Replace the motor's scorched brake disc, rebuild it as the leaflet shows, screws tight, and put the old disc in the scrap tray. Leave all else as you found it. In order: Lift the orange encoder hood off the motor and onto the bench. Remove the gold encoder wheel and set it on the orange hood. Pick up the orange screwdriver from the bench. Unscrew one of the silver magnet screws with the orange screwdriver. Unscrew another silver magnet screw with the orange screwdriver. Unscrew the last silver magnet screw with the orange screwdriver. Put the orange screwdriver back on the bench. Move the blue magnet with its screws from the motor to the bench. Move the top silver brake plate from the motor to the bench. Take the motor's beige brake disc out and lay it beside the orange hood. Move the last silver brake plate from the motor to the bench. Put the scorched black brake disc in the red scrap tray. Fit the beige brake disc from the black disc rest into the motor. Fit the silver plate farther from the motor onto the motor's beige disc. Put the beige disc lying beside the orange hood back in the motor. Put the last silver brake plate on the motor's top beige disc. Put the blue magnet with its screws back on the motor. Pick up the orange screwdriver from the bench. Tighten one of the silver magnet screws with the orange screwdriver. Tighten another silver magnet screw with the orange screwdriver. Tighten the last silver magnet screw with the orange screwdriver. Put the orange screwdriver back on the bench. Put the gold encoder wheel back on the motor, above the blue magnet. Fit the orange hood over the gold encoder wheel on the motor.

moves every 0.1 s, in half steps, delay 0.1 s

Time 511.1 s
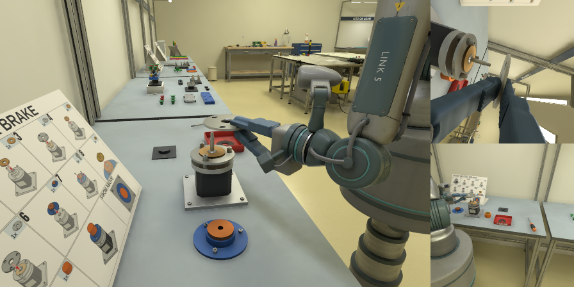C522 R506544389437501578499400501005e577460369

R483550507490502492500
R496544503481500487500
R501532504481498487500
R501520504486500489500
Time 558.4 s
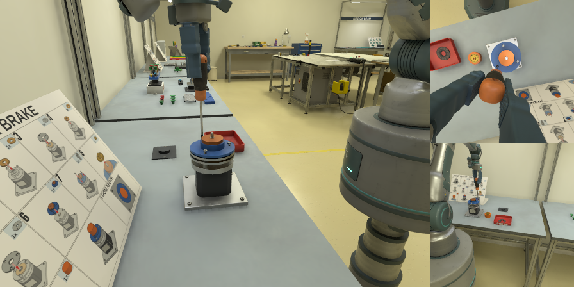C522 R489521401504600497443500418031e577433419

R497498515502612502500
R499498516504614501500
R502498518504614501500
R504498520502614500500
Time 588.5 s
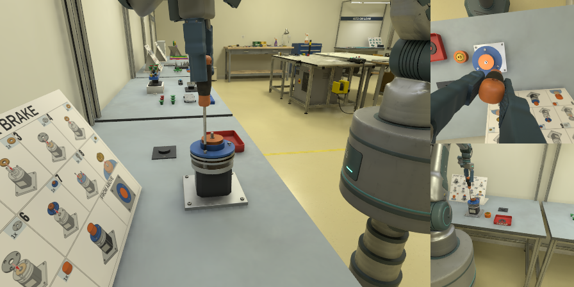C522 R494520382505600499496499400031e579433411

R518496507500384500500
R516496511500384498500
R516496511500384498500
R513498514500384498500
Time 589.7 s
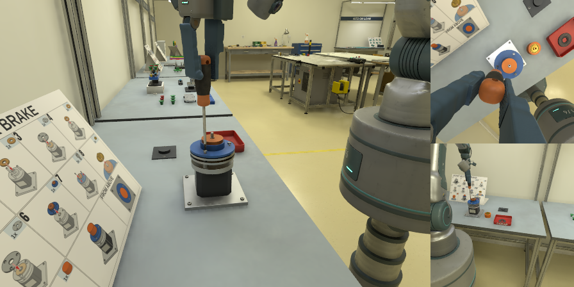C522 R497520388497600504563499578031e586428413

R503504504500496502500
R506502499500530500500
R507502495502562500500
R506500491502588500500
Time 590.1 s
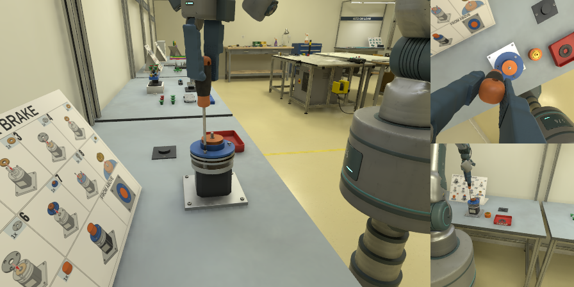C522 R497521388497600504568500573031e586428413

R508498488500606500500
R506498487498614502500
R502498487498614502500
R498498488500614500500
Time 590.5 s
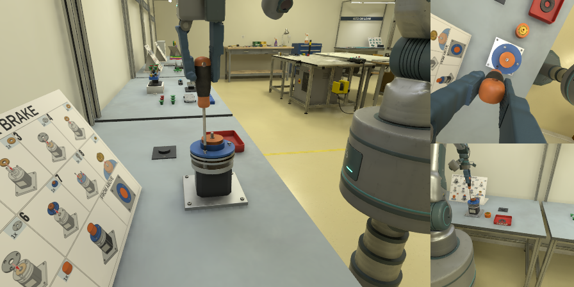C522 R498521385500600505600500502031e584429411

R494498489500614502500
R492498491500614502500
R491498494501614504500
R489498496501614504500
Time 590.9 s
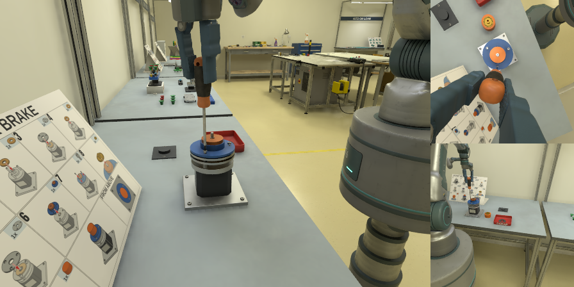C522 R496521382505600503566499425031e580432410

R488498500501614504500
R487498505501614504500
R487498507503614504500
R490498510503614504500
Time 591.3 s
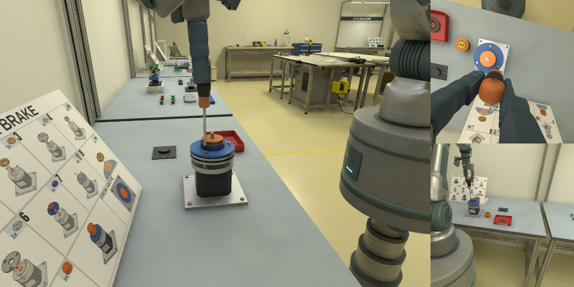C522 R493521382506600498484499401031e578434411

R492498512503612504500
R493498516502612502500
R495498517504614501500
R500498518504614501500
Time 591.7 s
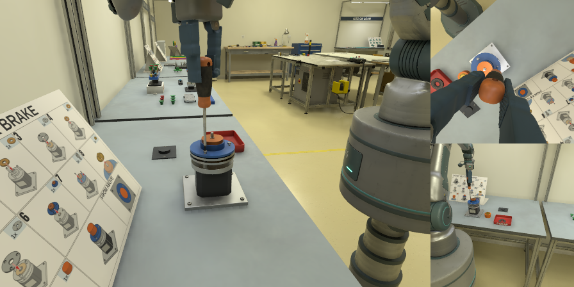C522 R491521384502600494415499448031e579433413

R503498518504612501500
R507498517504612499500
R509498517504614499500
R513500514504614499500
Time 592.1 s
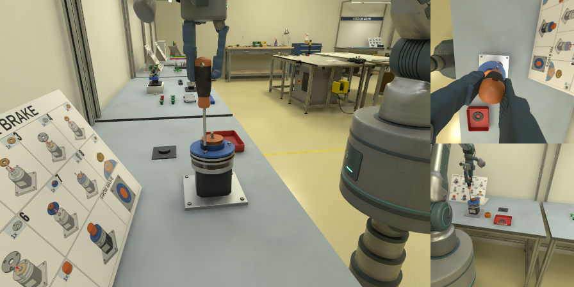C522 R491521387498600495405499531031e582430415

R514500511502606498500
R510500508502566498500
R507500505502522498500
hold
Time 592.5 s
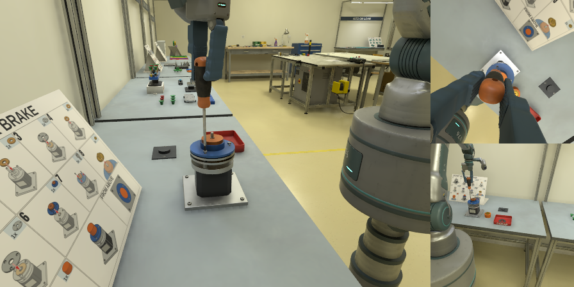C522 R492521389495600497441500581031e584429415

hold
R502496502
R500492500502490498500
R497492496502450498500
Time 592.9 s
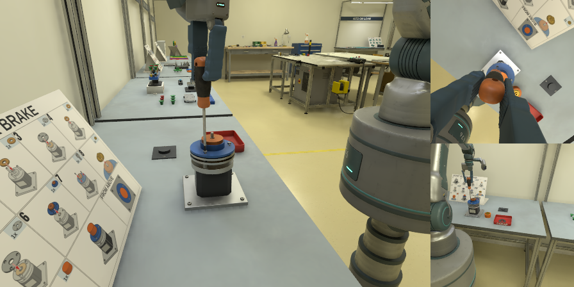C522 R492521389496600497439500579031e583429415

R495494493500406500500
R494496489498388500500
R495496487498386500500
R499496486498384500500
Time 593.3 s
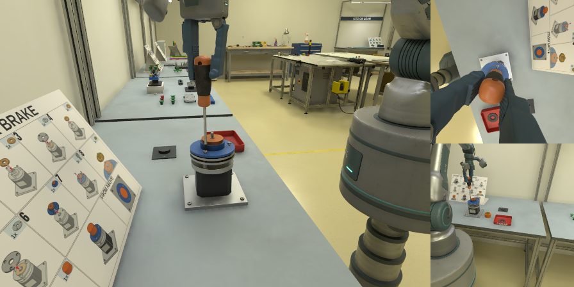C522 R490520387500600496401500513031e580432414

R503498485498384500500
R506496487498384500500
R510496488498384500500
R513496491498384500500
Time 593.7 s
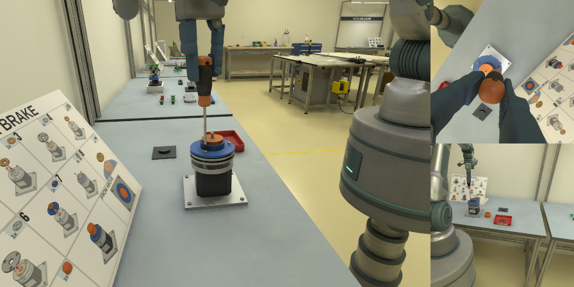C522 R491520383503600497427500431031e578433412

R515498493498384498500
R517496495498384498500
R518498498498384498500
R519496502498384498500
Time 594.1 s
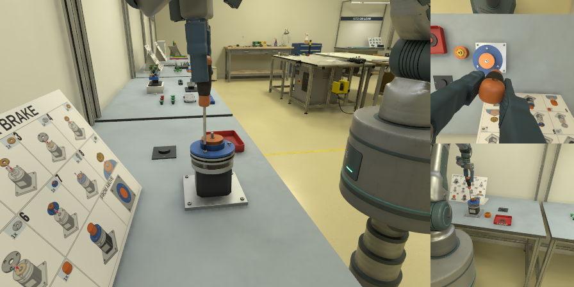C522 R494521382505600500507500400031e580433411

R517496505498386498500
R516496509500386498500
R514496511500384500500
R513496514500384500500
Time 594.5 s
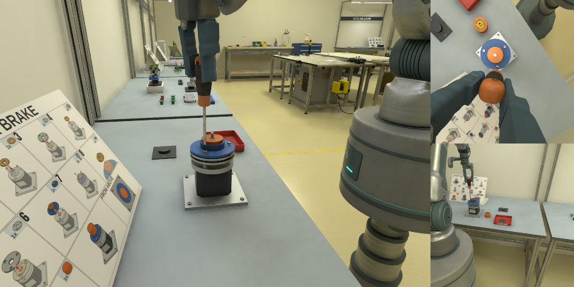C522 R497521383503600503582499442031e582431411

R511496516500384498500
R507496517500384498500
R503498518500384500500
R500498518500384500500
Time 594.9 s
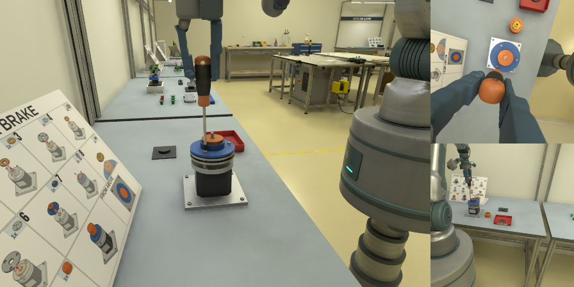C522 R498521386499600504596499527031e585428412

R497496517500390500500
R496496511502412500500
R499498506502440502500
R501500504500470502500
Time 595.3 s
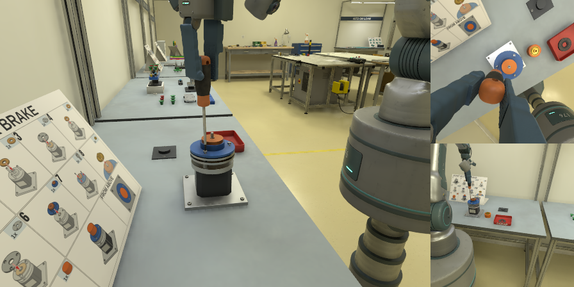C522 R497521388497600504559499581031e586427413

R503502504500496500500
R504502499500530500500
R507502495500562500500
R508500490502590500500
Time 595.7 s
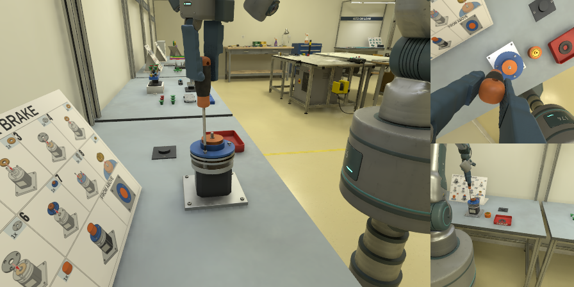C522 R497521388497600504574499568031e586428413

R508498488500606500500
R506498487500614502500
R503498485498614502500
R497498486498614502500
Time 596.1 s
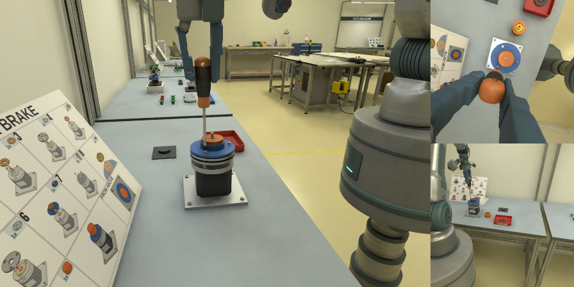C522 R498521384501600506600499490031e584430411

R494498489498614502500
R492498491498614502500
R491498494501614504500
R489498496501614504500
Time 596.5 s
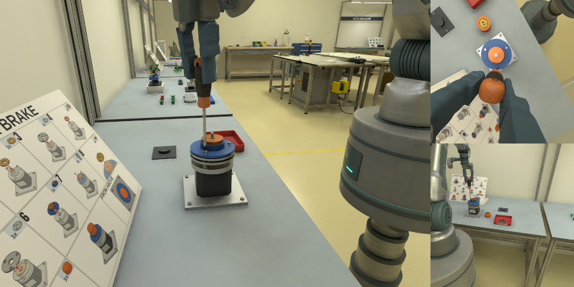C522 R496521382505600503557499418031e580432410

R486498501501614504500
R487498505501614504500
R487498507503612504500
R490498510503612504500
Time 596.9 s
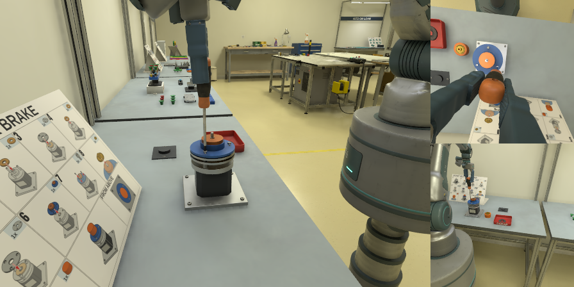C522 R493521382506600498474499404031e578434411

R490498512503614504500
R493498516505614503500
R495498517504614501500
R500498518504612501500
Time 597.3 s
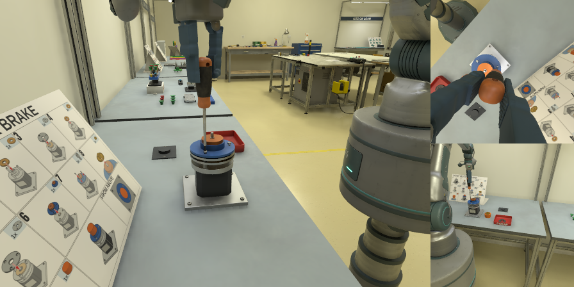C522 R490521385502600495409500458031e578433413

R503498518504612501500
R507498517504614501500
R509498517504614499500
R513500516504614499500
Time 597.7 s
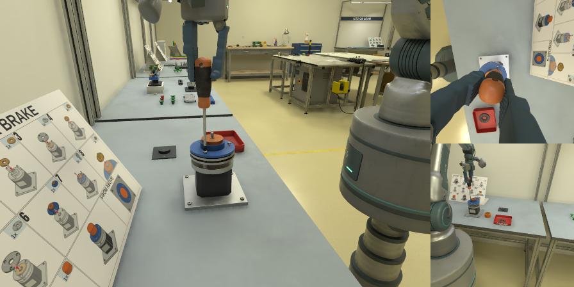C522 R491521388497600495409499542031e582430415

R515500513502606500500
R510500508502564498500
R505500503504522497500
hold
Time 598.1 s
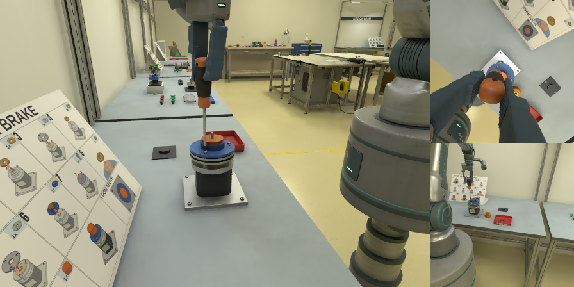C522 R492521389495600497442500581031e584429415

R505500503
hold
R503496504
R500492500502490498500
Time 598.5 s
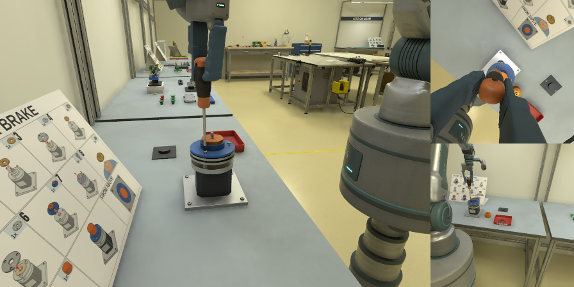C522 R492521389495600497442500581031e584429415

R497492496502450500500
R495494493500406500500
R494496489500386500500
R495498487498384500500
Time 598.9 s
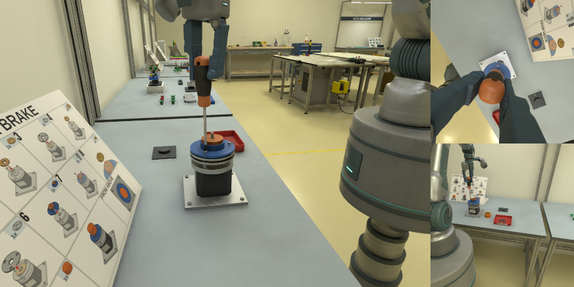C522 R491521387499600497406500534031e581431414

R499496486498384500500
R504496487498384500500
R506496489498384500500
R510498488498384500500
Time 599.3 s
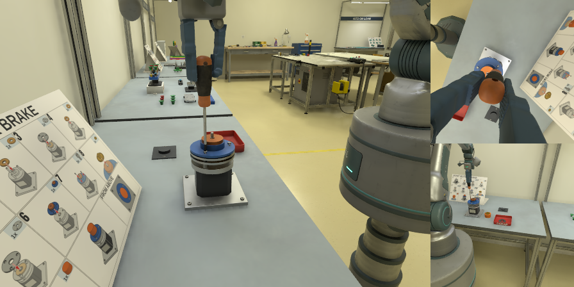C522 R491521384502600497414500449031e579433412

R512498489498384500500
R515498491498386498500
R515498495498386498500
R518498498498384498500
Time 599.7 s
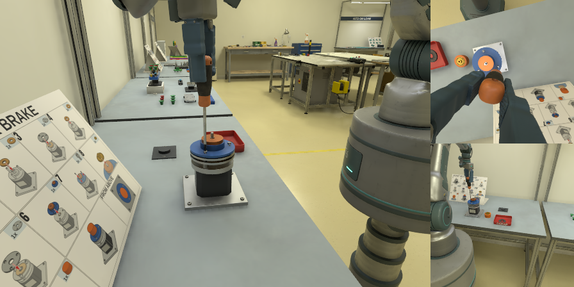C522 R493521382504600499484500401031e579433411

R519496502498384498500
R518494507500384498500
R516496509500384498500
R514496511500384498500
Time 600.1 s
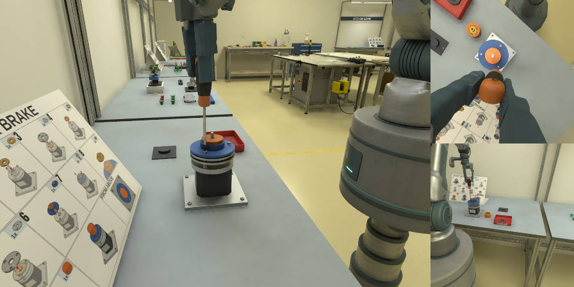C522 R496521382504600503567500426031e581431410

R513496514500384498500
R511496514500384498500
R507496517500384498500
R503498518500384500500
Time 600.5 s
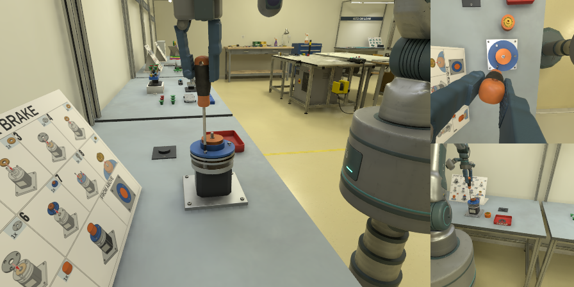C522 R498521385501600505600499505031e584429412

R500498518500386500500
R497496517500390500500
R498496511500412500500
R499498506500442500500
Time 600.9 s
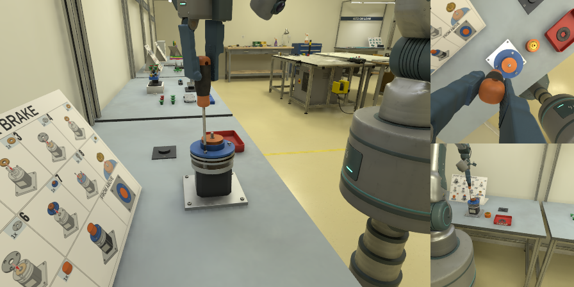C522 R497521388497600504567499575031e586428413

R501500504500470500500
R502504502500494500500
R506502499500530500500
R507502496500562500500
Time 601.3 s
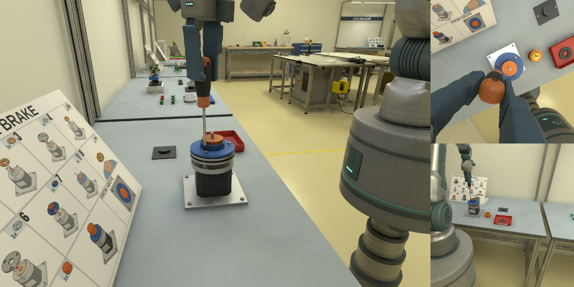C522 R497521388496600503564500577031e586427413

R508500490500590500500
R508498488500606500500
R505500485500614500500
R501498485500614502500
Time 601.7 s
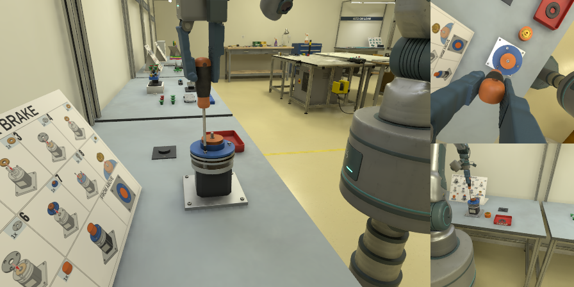C522 R498521385500600506599499512031e585429411

R497498486498614502500
R496498489498614502500
R492498491498614502500
R491498494501614504500
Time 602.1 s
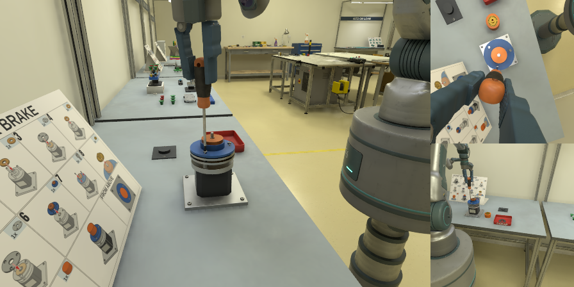C522 R496521382505600504573499432031e581432410

R487498496501614504500
R486498501501614504500
R487498505501614504500
R487498507503614504500
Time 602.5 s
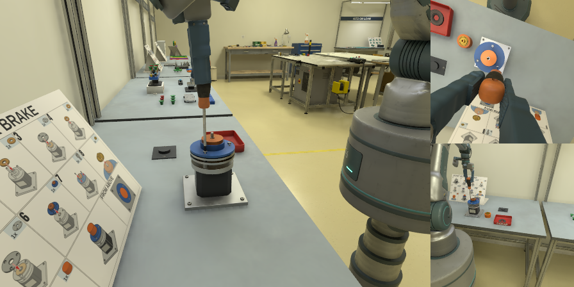C522 R493521382506600499495499400031e578434411

R490498510503612504500
R492498512503612504500
R495498515503614504500
R495498517504614501500
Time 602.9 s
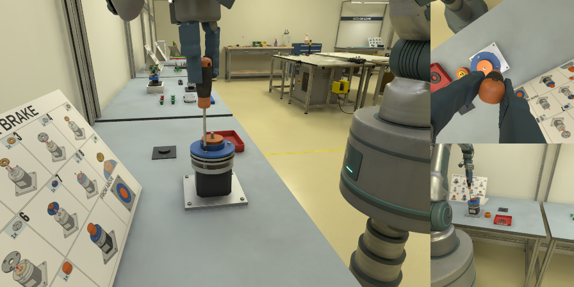C522 R491521384503600495421499439031e578433413

R500498518504614501500
R503498518504612501500
R507498517504612501500
R509498517504614499500
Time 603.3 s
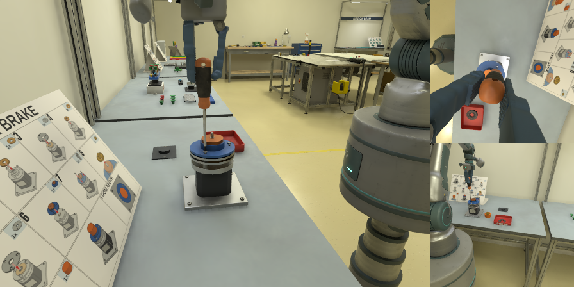C522 R491521387498600495402499521031e581431414

R511500514504614497500
R515500513504606497500
R512500508502566498500
hold
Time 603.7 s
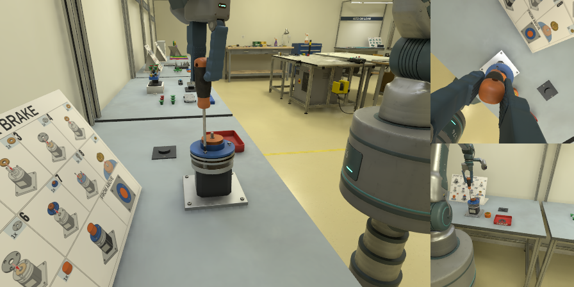C522 R493521389495600497441499580031e584429415

hold
hold
R504496501
R502492500502490500500
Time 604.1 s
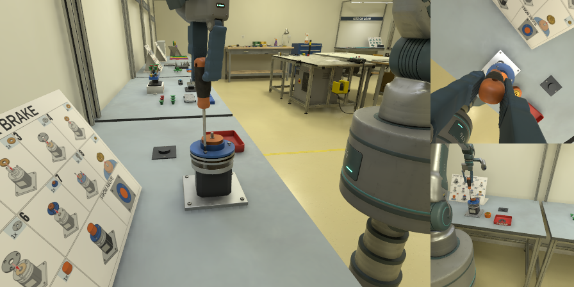C522 R492521389495600497442500581031e584429415

R497492496502450498500
R495494493502408498500
R492498489500388500500
R496498489498384500500
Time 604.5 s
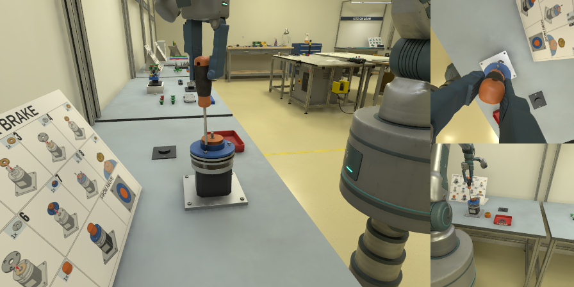C522 R491521387499600497406500535031e581431414

R499498486498384500500
R503498485498384500500
R506498487496384501500
R508496488496384501500
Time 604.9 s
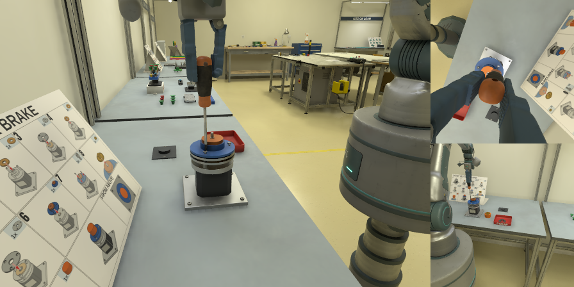C522 R491521384502600497414501449031e578433412

R512496489498384500500
R515498493498384498500
R517498495498384498500
R518498498498384498500
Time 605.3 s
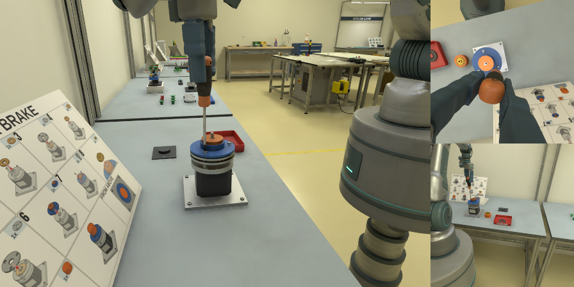C522 R493521382504600500485500401031e579433411

R518498500498384498500
R517498505498384498500
R516496509500384498500
R514494511500384498500
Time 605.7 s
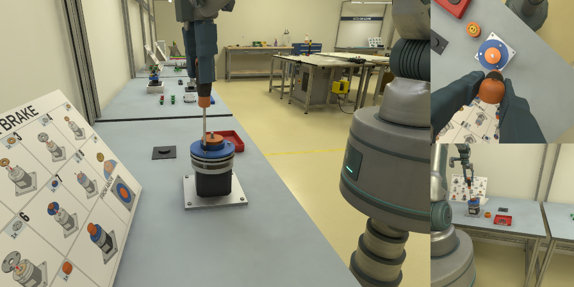C522 R496521382503600503567500426031e582431410

R513496514500386498500
R509496515500386500500
R507496517500384500500
R503496518500384498500
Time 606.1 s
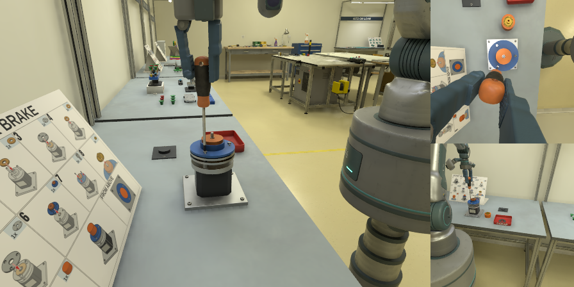C522 R498521385500600504600500505031e585429412

R500498518500384498500
R497498517500388500500
R498496511500412502500
R499496506502442502500
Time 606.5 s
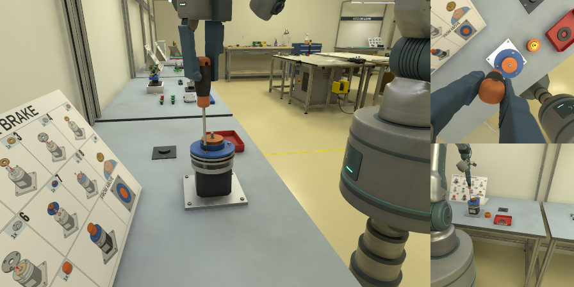C522 R497521388497600503566500575031e586427413

R501500504502470500500
R500504502500496500500
R506504499500530500500
R509502496500562500500
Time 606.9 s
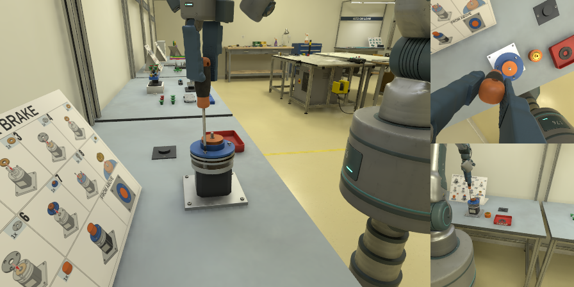C522 R497521388497600503564500577031e586428413

R509502492500590500500
R508500488500608500500
R505500485500614500500
R501500485500614500500
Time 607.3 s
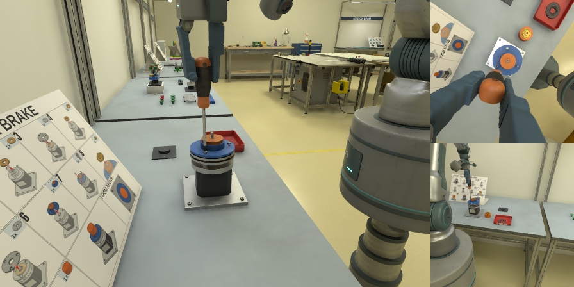C522 R498521385500600506599499513031e585429411

R498500488498616502500
R496500489498616502500
R492500491498616502500
R491500494500616502500
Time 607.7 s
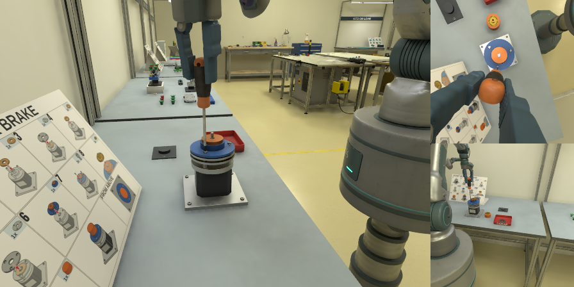C522 R496521383505600504574499433031e581432410

R489500496501616504500
R488500500501616504500
R487500505501616504500
R487498507501614504500
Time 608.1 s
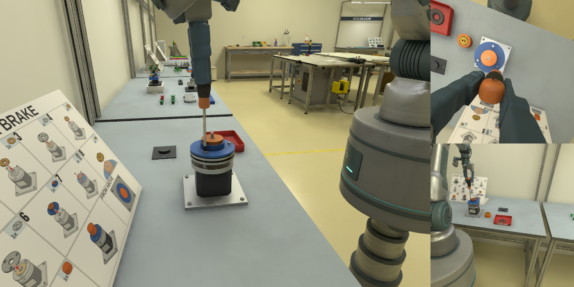C522 R493521382506600499495499400031e578434411

R490498510503614504500
R490498512503614504500
R493498516504614501500
R495498517504614501500
